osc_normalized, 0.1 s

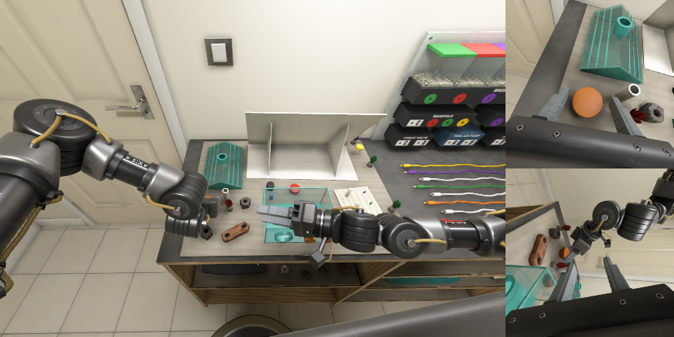R 382 -81 997, 43 89 -18, -9 24 97, 46. L 526 83 874, 70 -9 -71, -13 -99 0, 70. Base. Head -9 49. Camera 127 -13 1465, 65 -10 -75, -15 -99 0

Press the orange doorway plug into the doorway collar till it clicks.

[0.000, 0.000, 0.000, 0.000, 0.000, 0.000, 0.16, 0.001, -0.003, -0.045, 0.000, 0.000, 0.000, -0.27, 0.000, 0.000, 0.000, 0.000, 0.000]
